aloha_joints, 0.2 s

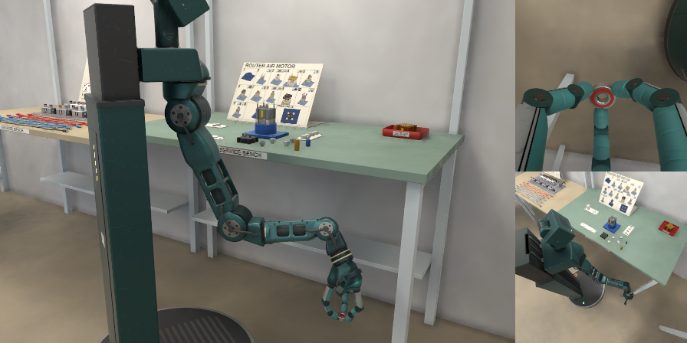R joints 40 17 82 -25 -67 -140, 401 -324 457, 0 0 -100, -23 97 0, 27, tips 0 -20 152, 19 11 152, -20 11 152. Torso joints 365. Base. Camera -311 -1171 1166, 45 86 -26, 89 -46 0
[0.696, 0.296, 1.424, -0.433, -1.165, -2.444, 0.18, 0.000, -0.020, 0.152, 0.019, 0.011, 0.152, -0.020, 0.011, 0.152, 0.365, 0.000, 0.000, 0.000]

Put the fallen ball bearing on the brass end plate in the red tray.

[0.697, 0.296, 1.412, -0.435, -1.154, -2.439, 0.08, 0.000, -0.011, 0.149, 0.008, 0.004, 0.147, -0.009, 0.008, 0.148, 0.391, 0.000, 0.000, 0.000]
